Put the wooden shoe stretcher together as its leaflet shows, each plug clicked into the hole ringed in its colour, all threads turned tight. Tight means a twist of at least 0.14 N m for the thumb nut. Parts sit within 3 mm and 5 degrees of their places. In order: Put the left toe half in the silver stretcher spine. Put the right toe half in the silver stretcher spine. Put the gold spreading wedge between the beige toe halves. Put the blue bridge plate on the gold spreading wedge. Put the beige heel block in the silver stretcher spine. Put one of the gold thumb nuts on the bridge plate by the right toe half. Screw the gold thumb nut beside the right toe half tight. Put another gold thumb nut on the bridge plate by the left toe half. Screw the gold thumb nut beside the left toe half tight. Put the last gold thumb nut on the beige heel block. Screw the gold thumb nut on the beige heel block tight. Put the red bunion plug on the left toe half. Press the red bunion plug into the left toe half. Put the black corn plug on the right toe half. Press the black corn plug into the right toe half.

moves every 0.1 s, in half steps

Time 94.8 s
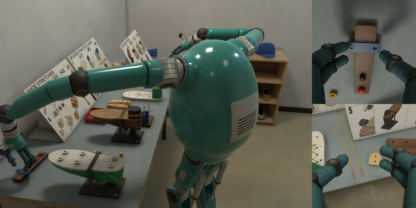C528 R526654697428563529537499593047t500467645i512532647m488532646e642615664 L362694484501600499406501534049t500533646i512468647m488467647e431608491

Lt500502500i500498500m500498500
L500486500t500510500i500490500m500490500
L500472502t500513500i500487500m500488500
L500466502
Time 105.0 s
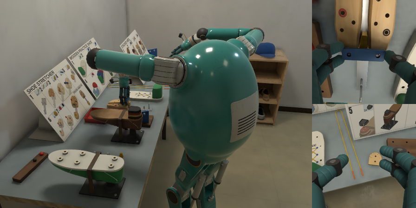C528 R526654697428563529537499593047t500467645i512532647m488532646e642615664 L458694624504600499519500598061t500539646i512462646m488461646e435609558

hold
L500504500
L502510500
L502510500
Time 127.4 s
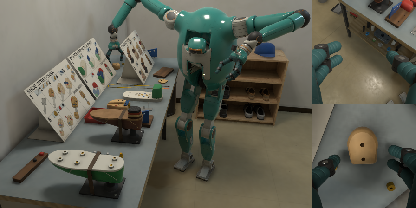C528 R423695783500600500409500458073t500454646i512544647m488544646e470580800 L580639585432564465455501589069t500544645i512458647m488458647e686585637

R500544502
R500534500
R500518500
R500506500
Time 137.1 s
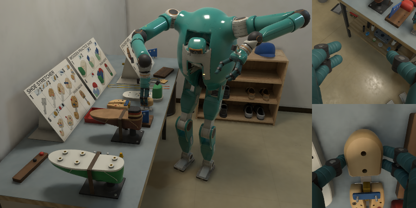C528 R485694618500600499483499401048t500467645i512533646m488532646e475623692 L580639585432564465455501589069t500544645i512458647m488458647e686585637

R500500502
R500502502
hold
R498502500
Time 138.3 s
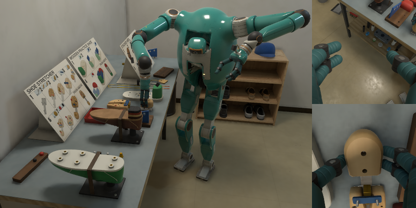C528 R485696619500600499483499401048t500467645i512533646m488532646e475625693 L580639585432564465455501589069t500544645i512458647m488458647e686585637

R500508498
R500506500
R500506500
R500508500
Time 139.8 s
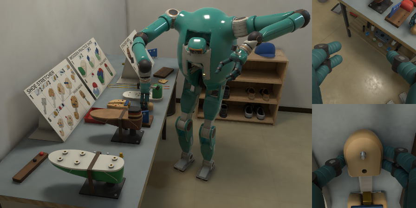C528 R485701618500600499483499401048t500467645i512533646m488532646e477628692 L580639585432564465455501589069t500544645i512458647m488458647e686585636

Rt500499500i500501500m500501500
Rt500498500i500503500m500503500
Rt500497500i500503500m500503500
Rt500493500i500507500m500507500
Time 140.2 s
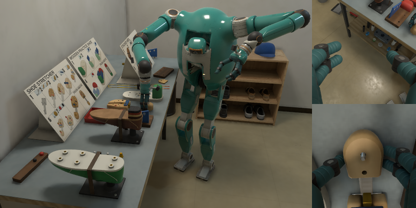C528 R485702619500600499483499401055t500463645i512536647m488535646e477628692 L580639585432564465455501589069t500544645i512458647m488458647e686585637

Ri500505500
hold
hold
hold
R500494500
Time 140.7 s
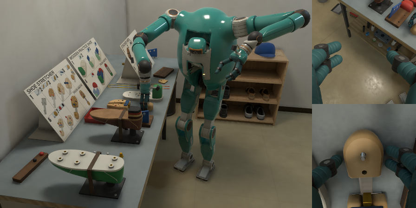C528 R485702619500600499483499401065t500458645i512541647m488541646e477628692 L580639585432564465455501589069t500544645i512458647m488458647e686585637

R500482500e496484498
R500466500
R500452500
R500454502
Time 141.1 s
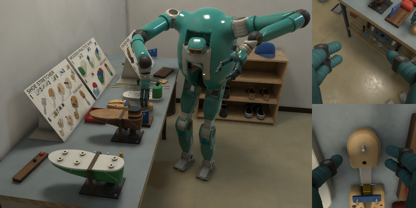C528 R485694619500600499483499401066t500458645i512541647m488541646e475624692 L580639585432564465455501589069t500544645i512458647m488458647e686585637

R500466500
R500480500
R500492500
R500498500
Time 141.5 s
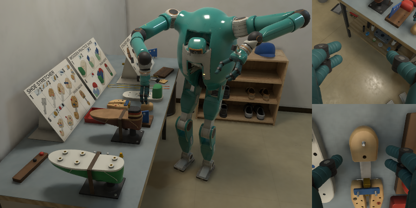C528 R485690619500600499483499401066t500458645i512541647m488541646e474621693 L580639585432564465455501589069t500544645i512458647m488458647e686585637

hold
hold
R500468500494498499500t500509500i500492500m500492500
R498434502488498497500t500512500i500488500m500488500
R494408505482500498500t500512500i500488500m500488500
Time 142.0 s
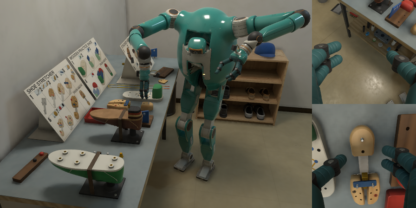C528 R484681619501600493484493402049t500466645i512533647m488533646e471618695 L580639585432564465455501589069t500544645i512458647m488458647e686585637

R493398507480500496500t500511500i500489500m500489500e456450543
R487390511478498496500t500507499i500494499m500494499
R482392522478498496500t500502500i500497500m500498500
R472402537478500498500t500506499i500495499m500495499
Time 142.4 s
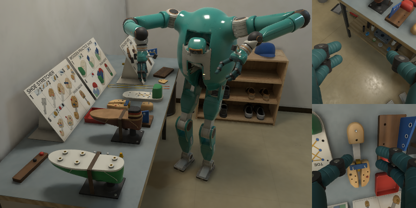C528 R481658621503597476484477404034t500474645i512525646m488526646e461608706 L580639585432564465455501589069t500544645i512458647m488458647e686585637

R461414552478500500500t500516495i500487497m500488497
R450428567480500502500t500503500i500497500m500498500
R443442578480500504500t500496502i500502501m500502501e459472611
R438456583482500506500e466474620
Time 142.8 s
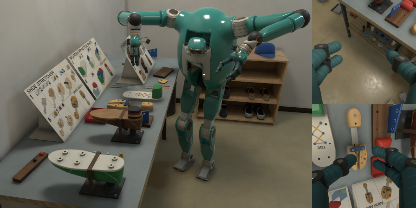C528 R470643636501592461485461409026t500478645i512521646m488522646e451602727 L580639585432564465455501589069t500544645i512458647m488458647e686585637

R436466587485500508500
R436476587487502509500
R434480587489502511500i500501500
R434484587491502513500
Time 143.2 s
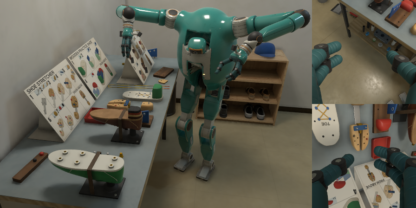C528 R456637655493588452487452413030t500476646i512523647m488523646e448598753 L580639585432564465455501589069t500544645i512458647m488458647e686585637

R435486589493502513500
R437490589495502515500
R437492589499504514500
R439494591501504514500
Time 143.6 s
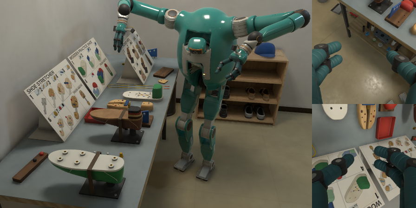C528 R442635674483585450490448415030t500476646i512523647m488523646e453591776 L580639585432564465455501589069t500544645i512458647m488458647e686585637

R441494592503504514500
R443496594505504514500
R445498594507504513500
R447498596507504513500
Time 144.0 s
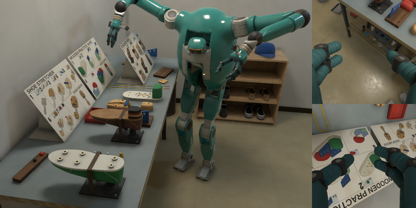C528 R429634695473584454493451413030t500476646i512523647m488523646e464580792 L580639585432564465455501589069t500544645i512458647m488458647e686585637

R449500598507504511500e555466551
R452500599509504511500
R454502599509504511500
R456504601511504511500
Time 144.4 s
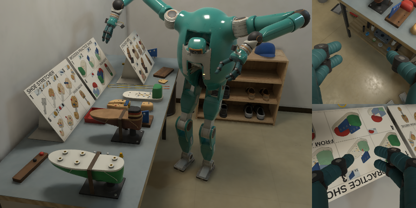C528 R418634717464584460495456411030t500476646i512523647m488523646e476573803 L580639585432564465455501589069t500544645i512458647m488458647e686585637

R460504602511504511500
R462504602511504509500
R464506604513504507500
R466508604515504507500
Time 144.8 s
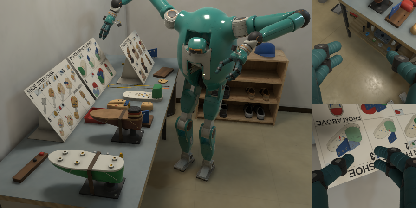C528 R410636740458585469495463407030t500476646i512523647m488523646e487569809 L580639585432564465455501589069t500544645i512458647m488458647e686585637

R468510604515504505500
R470512603514504501500
R472514605516502498500
R472518605516502496500
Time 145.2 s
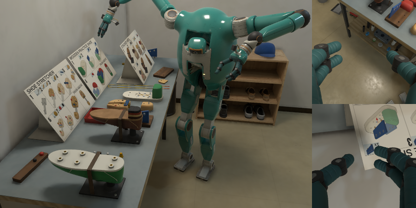C528 R404638763457588479494474404030t500476646i512523647m488523646e492569812 L580639585432564465455501589069t500544645i512458647m488458647e686585637

R472522603515502492500
R472530603515502490500
R472536599515502488500
R473548595513502485500
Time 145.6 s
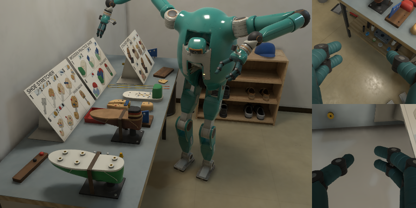C528 R399646785464593489491485402030t500476646i512523647m488523646e490571813 L580639585432564465455501589069t500544645i512458647m488458647e686585637

R475560587510500483500
R477574575510500481500
R482588558508500481500
R490602539508500479500
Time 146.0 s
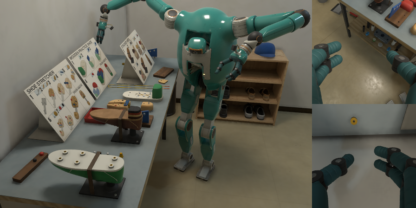C528 R395663801478597495489493401030t500476646i512523647m488523646e479578809 L580639585432564465455501589069t500544645i512458647m488458647e686585637

R495608527506500477500
R497610514504500478500
R499608506504500480500
R498594500504500481500
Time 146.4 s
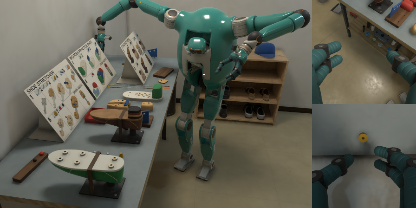C528 R395686803495600499489498401030t500476646i512523647m488523646e464588797 L580639585432564465455501589069t500544645i512458647m488458647e686585637

R498574500505500485500
R500542500503500492500e477536474
R502516500
hold
